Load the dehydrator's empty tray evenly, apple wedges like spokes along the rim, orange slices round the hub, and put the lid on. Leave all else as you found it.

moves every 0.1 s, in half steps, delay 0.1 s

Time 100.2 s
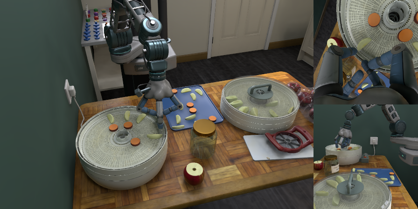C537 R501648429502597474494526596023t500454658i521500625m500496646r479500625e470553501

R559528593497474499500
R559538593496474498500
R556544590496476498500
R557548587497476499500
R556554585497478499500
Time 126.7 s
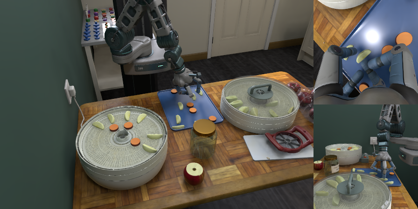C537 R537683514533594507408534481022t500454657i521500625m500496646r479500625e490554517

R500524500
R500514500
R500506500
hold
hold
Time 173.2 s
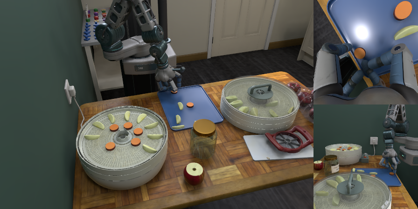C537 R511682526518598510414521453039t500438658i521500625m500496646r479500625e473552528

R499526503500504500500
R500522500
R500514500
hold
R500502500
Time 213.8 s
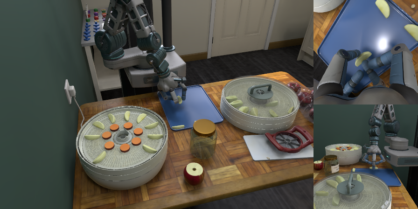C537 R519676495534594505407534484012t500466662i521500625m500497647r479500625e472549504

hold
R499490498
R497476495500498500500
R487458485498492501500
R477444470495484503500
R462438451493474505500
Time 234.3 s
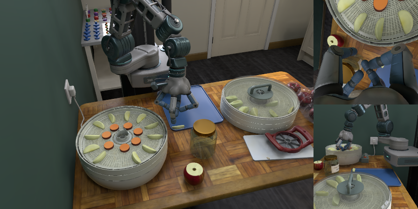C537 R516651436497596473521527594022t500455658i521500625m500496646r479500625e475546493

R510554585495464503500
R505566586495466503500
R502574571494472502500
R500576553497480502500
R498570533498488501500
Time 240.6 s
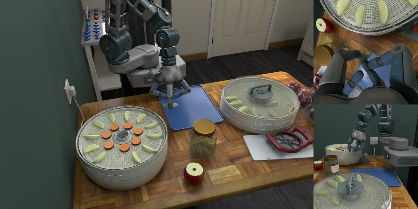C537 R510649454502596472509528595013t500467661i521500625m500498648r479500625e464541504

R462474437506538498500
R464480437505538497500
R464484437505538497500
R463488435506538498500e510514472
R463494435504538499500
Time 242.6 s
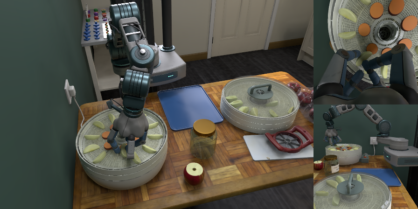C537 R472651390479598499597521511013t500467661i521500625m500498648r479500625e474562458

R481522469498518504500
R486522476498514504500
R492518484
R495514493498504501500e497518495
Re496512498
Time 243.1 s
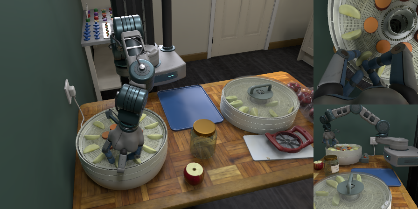C537 R468656384476597501597524499013t500467661i521500625m500498648r479500625e476570449

R500502500
Rm500496498
hold
Rm500496497
Rt500497499m500495496
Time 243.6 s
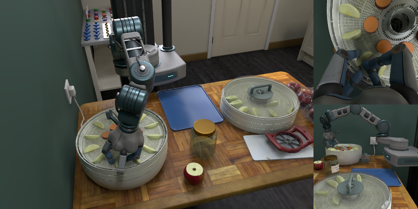C537 R468657384476597500597524498012t500466661i521500625m500498648r479500625e476572449

hold
Rt500497499
Rt500497499
Rt500497499m500499499
Rt500497499m500501501
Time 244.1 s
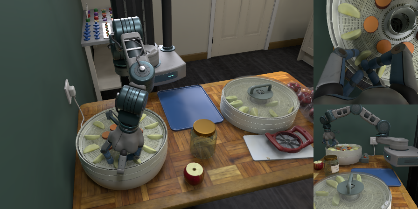C537 R468657384476597500597524498014t500461660i521500625m500494645r479500625e476572449

Rt500497499m500502502
Rt500497499
Rt500497499
Rt500497499
Rt500497499
hold
Rt500499499
R500498500
R500492500
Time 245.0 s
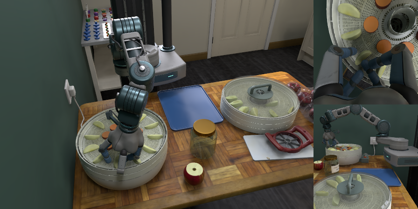C537 R468657384476597500597524498022t500454658i521500625m500495646r479500625e476572449

R500480500
R501460502500502500500
R504446502499504498500
R511446509499508496500
R519454514497514492500
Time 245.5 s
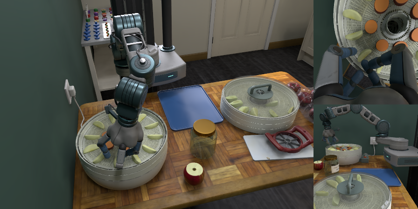C537 R468650384477597500597523496022t500454657i521500625m500495646r479500625e476568450

R528464520495522489500
R533474523495524486500
R530482523498522487500
R524486517499520488500
R518492512499514491500
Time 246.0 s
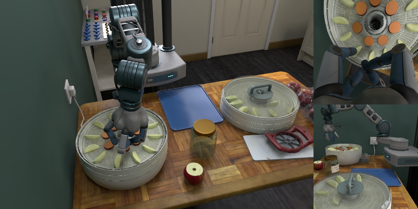C537 R475641389486599500597514479022t500454657i521500625m500495647r479500625e473563457

R510494508498508494500
hold
hold
R502500499
hold
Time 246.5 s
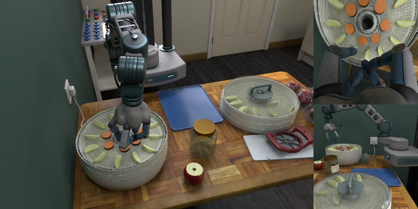C537 R478640391490599500596510472022t500454657i521500625m500495647r479500625e470562459

hold
Rt500513501i495500502m500511507r505500502
Rm500507503
Rt500513500m500507502
Ri495500502m500506501r505500502
Ri495500501m500507502r505500501
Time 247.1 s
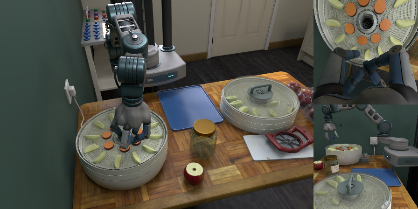C537 R478640391490600500596510472017t500467658i516500626m500503650r484500626e470562459

Ri495500501m500508503r505500501
Ri495500501m500509503r505500501
Ri495500501m500509503r505500501
Ri496500502m500509503r504500502
Ri499500503m500509502r501500503
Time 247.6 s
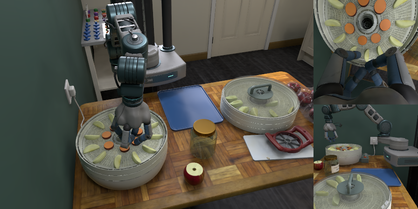C537 R478640391490600500596510472025t500469658i509500628m500514654r491500628e470562459

Ri500500503m500509502r500500503
Ri501500504m500509502r499500504
Ri501500504m500509502r499500504
R505500504i501500504r499500504
R514498510500502500500i502500504r498500504e501502509
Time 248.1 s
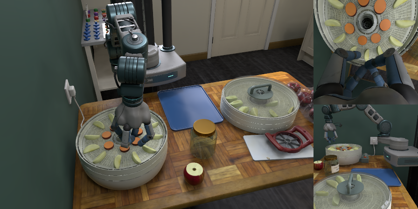C537 R478640391490600500596510472038t500469658i509500634m500527657r491500634e470562459

R529494521i502500504r498500504e506498515
R547494533499504498500i503500504r497500504
R569494545499504498500i503500504r497500504
R584494556501504497500i503500504r497500504
R596494563501504497500i503500504r497500504
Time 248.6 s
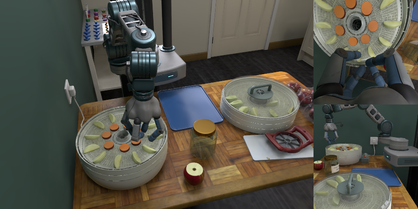C537 R488639397491600500595509470041t500469658i513500639m500530658r487500639e472560464

R598496566501506497500i503500504r497500504
R598496566501506497500i503500504r497500504e527490532
R598498566501506497500i503500504r497500504e528498530
R597498567501506497500i503500504r497500504
R598498566501506497500i503500503r497500503
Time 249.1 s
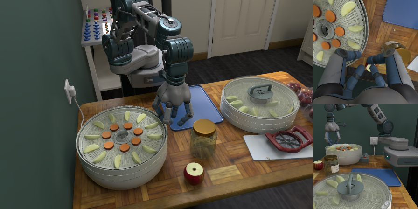C537 R513638414492600500593507465042t500469658i517500645m500530658r483500645e480557473

R600498565501504497500i503500503r497500503
R598498566501504497500i503500503r497500503
R597500567501506497500i503500503r497500503
R598500566501506497500i503500503r497500503
R598502566501506497500i503500503r497500503e548512511
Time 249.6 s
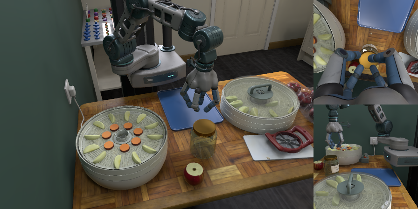C537 R539637432494600500592505460042t500469658i521500650m500530658r479500650e490556479

R597502564501506497500i503500503r497500503e550514512
R597500564501504497500i504500503r496500503e554516512
R598500566501504497500i504500503r496500503
R599504568501506497500i504500503r496500503
R598504566499506496500i504500503r496500503
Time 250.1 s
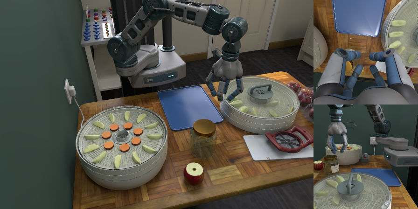C537 R564638450496600500590504456042t500469658i526500654m500530658r474500654e504559482

R597504564499506496500
R598504566501504497500
R598506566501506497500e575528514
R598508566501506497500e575534517
R594510564499504496500
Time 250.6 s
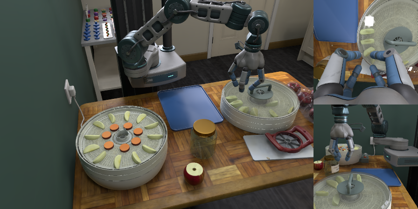C537 R590639467498600500587502451042t500469658i530500657m500530658r470500657e523564486

R589512560501504497500
R578514551499504498500
R561516540499504498500
R542516529
R526514516501502497500
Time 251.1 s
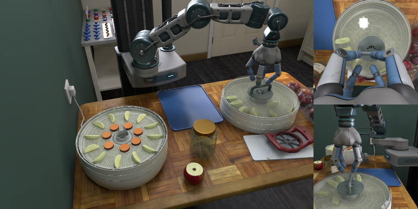C537 R612642482499600500585501447042t500469658i530500657m500530658r470500657e541571491

R512512507
hold
hold
hold
R501506502
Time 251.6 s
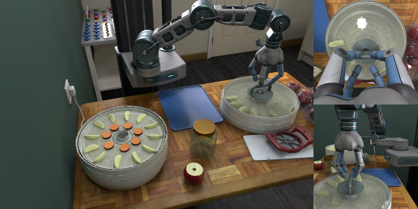C537 R615644484500600500585500447042t500469658i530500657m500530658r470500657e544573492

R501516502
R501530502500502500500
R500540500
R500540500
R500534500e502518499
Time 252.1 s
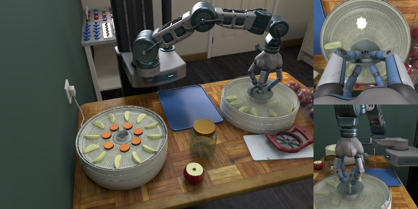C537 R616651484500600500584500446042t500469658i530500657m500530658r470500657e545575492

R500524500e502518499
R500514500
R500506500
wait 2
Rt500509501i495500501m500495501r505500501
hold
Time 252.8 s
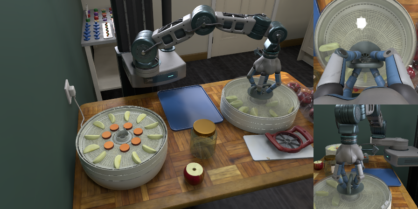C537 R616656485500600500584500446042t500469658i530500657m500530658r470500657e545578492

Rt500510500i494500501m500494501r506500501
Rt500509499i494500501m500494501r506500501
Rt500506499i494500500m500494500r506500500
Ri493500499m500492499r507500499
Ri493500499r507500499
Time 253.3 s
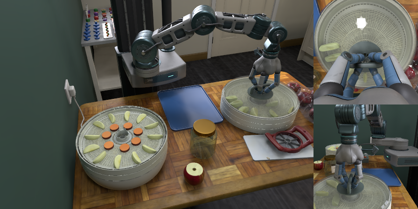C537 R616656485500600500584500446020t500483658i523500659m500522659r477500659e545578492

Ri495500499r505500499
Rm500498499
hold
hold
R500494500
R500484500
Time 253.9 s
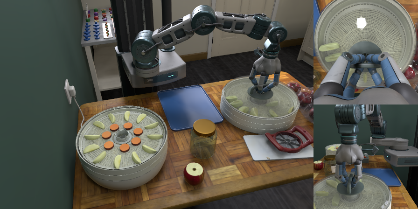C537 R616656485500600500584500446013t500484658i516500658m500516657r484500658e545578492

R500470500
R497458499
R491450497t500501500m500499500r501500499
R480450492i499500499r502500499
R460456481t500502499i498500499m500498501
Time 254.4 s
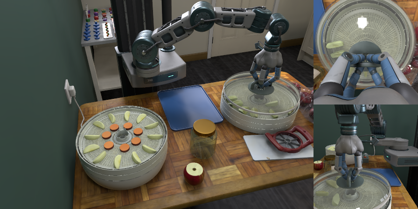C537 R615647484500600500584500446013t500484658i516500658m500516657r484500658e544574492

R440462473r503500498
R420466465t500502498m500497500
R410470460
R406476458
R403478457e413470494
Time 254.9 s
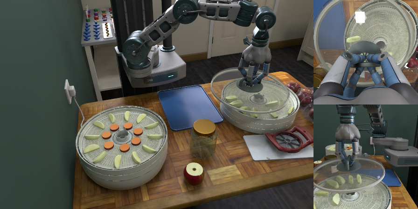C537 R597638476501600500584499446011t500485657i516500658m500515659r484500657e528565489

R403482457e416476494
R402482456
R405484456
R403488457
R403488457
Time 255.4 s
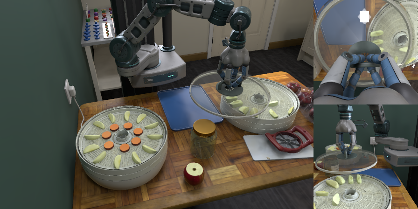C537 R571634464501600500584500446011t500485657i516500658m500515659r484500657e506557488

R402488456
R402490456
R403492457
R403492457e436488510
R403492457e441490509
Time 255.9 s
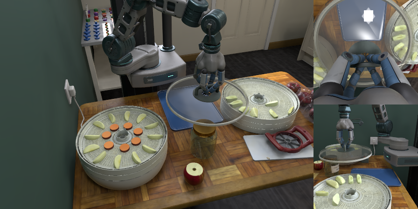C537 R546632452501600500584500446011t500485657i516500658m500515659r484500657e487551489

R400492457e444492509
R402494456
R403496457
R405496456
R404496454
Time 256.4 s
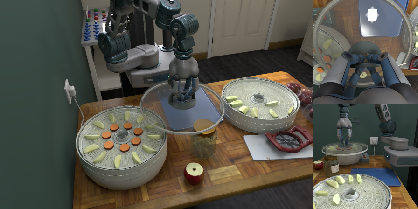C537 R520631441500600500584500446011t500485657i516500658m500515659r484500657e472549491

R402498456
R402498456
R403498457
R403500457
R403502457e467512491
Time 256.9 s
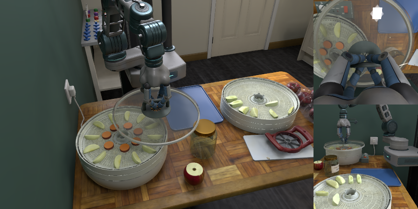C537 R495631429500600500584500446011t500485657i516500658m500515659r484500657e462548490

R406504458
R410506460
R422508464
R434510470
R447510476
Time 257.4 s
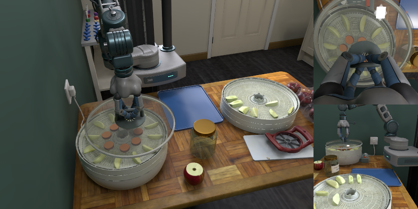C537 R472633419500600501584500446011t500485657i516500658m500515659r484500657e454550486

R459512482
R475510488
R489508495
R497504499
hold
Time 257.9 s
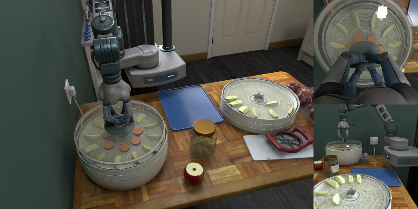C537 R464636415500600500584500446011t500485657i516500658m500515659r484500657e451552484

R500498500
hold
hold
R501502502
R503508501
R503516501
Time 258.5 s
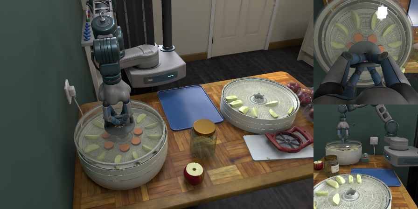C537 R464637415500600500584500446011t500485657i516500658m500515659r484500657e451552483

R504522499
R503522501
R503518501499500498500
R500512500
R500506500
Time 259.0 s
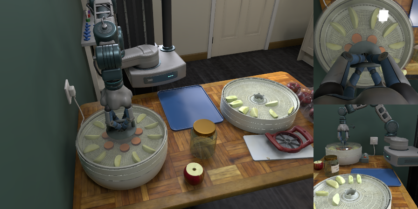C537 R465642415500600500584500446011t500485657i516500658m500515659r484500657e452553482

hold
hold
hold
Rt500492498i506500500m500506500r494500500
hold
Rt500492498
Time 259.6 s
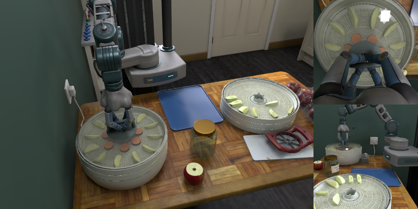C537 R465643415501600500584499446015t500482655i517500657m500516658r483500656e451554482

R500502500t500489501i506500499m500506500r494500499
Rt500492503i506500499m500506499r494500500
Ri506500500m500506499r492500501
Ri507500501m500506499r493500501
Rm500506500r495500501
